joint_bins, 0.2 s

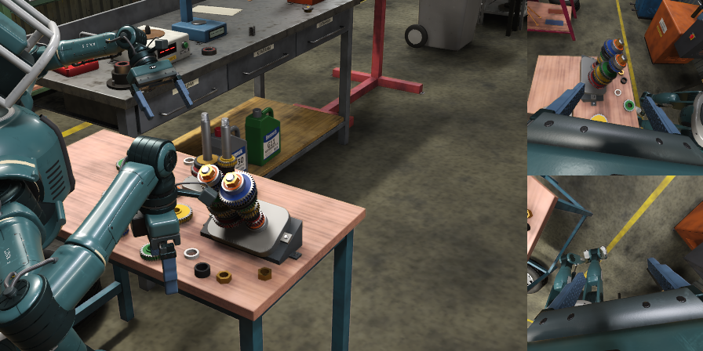R joints 108 89 -81 132 -70 110 -133, 279 -348 301, -1 0 -100, 0 -100 0, 110. L joints 109 81 -93 112 -52 67 -40, 424 252 344, 25 -68 -69, -94 -35 0, 103. Torso joints 416. Base. Camera 135 -1332 985, 28 84 -46, 94 -33 -2

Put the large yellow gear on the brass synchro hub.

128 128 128 128 128 128 127 255 128 128 128 128 128 128 128 238 128 127 136 128
